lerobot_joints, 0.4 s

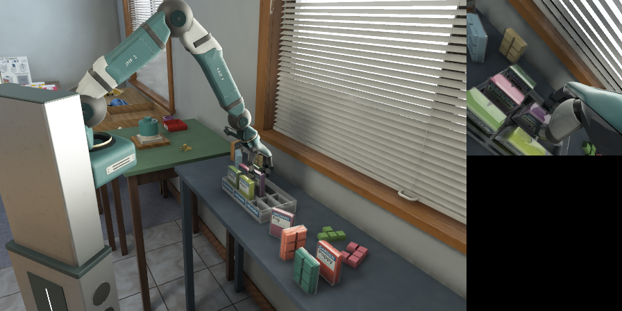R joints 45 43 110 -1 -8, 445 -367 101, -17 4 -99, 78 -61 -16, 19, tips 14 31 123, 21 64 124, 4 66 124. Torso joints 777. Base. Camera -582 -727 643, 84 37 -39, 41 -91 2
{"j1.pos": 44.7, "j2.pos": 42.9, "j3.pos": 110.0, "j4.pos": -1.1, "j5.pos": -8.5, "grip.pos": 20, "thumb_x.pos": 13.8, "thumb_y.pos": 30.8, "thumb_z.pos": 123.4, "index_x.pos": 20.5, "index_y.pos": 64.4, "index_z.pos": 124.4, "middle_x.pos": 4.2, "middle_y.pos": 65.8, "middle_z.pos": 124.5, "t1.pos": 777.1, "forward.pos": 0.0, "left.pos": 0.0, "turn_left.pos": 0.0}

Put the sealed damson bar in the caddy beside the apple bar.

{"j1.pos": 44.8, "j2.pos": 44.9, "j3.pos": 109.5, "j4.pos": -2.6, "j5.pos": -8.5, "grip.pos": 7, "thumb_x.pos": 13.8, "thumb_y.pos": 29.7, "thumb_z.pos": 123.5, "index_x.pos": 20.6, "index_y.pos": 65.5, "index_z.pos": 124.4, "middle_x.pos": 4.1, "middle_y.pos": 66.8, "middle_z.pos": 124.5, "t1.pos": 777.1, "forward.pos": 0.0, "left.pos": 0.0, "turn_left.pos": 0.0}
